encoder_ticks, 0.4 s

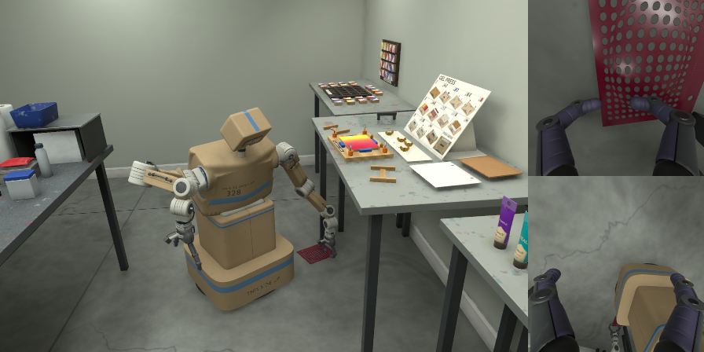R joints 170 51 -142 106 -84 33 -57, 398 -430 538, -14 0 -99, -98 -12 14, 126, tips 0 -87 138, 0 87 138. L joints 15 28 12 43 -35 -37 6, 191 518 11, -9 2 -100, -99 11 9, 37, tips 0 27 130, 0 -27 131. Torso joints 8. Base. Camera 1637 -846 1412, -77 50 -40, 56 82 -6
3985,2633,429,3256,1096,2427,1396,126,0,-87,138,0,87,138,2215,2365,2188,2535,1651,1626,2111,37,0,27,130,0,-27,131,8,0,0,2048

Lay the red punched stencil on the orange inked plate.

3985,2633,429,3256,1097,2427,1396,126,0,-88,138,0,87,138,2177,2365,2201,2598,1639,1609,2138,32,0,26,130,0,-24,130,8,0,0,2048
